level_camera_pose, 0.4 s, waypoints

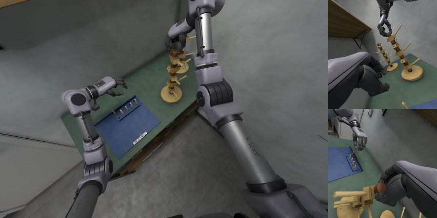R 55 364 501, 1 100 0, -96 1 28, 25, tips 16 25 124, 22 65 125, 5 65 126, -12 43 56, -28 41 50. L -227 498 363, 41 85 32, -52 51 -68, 22, tips 15 -28 124, 22 -66 125, 5 -66 125, -11 -40 66, -27 -38 59. Base. Camera 752, 0 90 44, 100 0 0
R514591375501600500404501528025t500500500i500500500m500500500r500500500l500500500 L443625341541585532448551432022t500500500i500500500m500500500r500500500l500500500 B500500500

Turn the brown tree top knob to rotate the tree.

R514593376500600500401500511011t503526492i499486496m500489496r500499500l500499501 L425641334519596518445526421022 B500499501
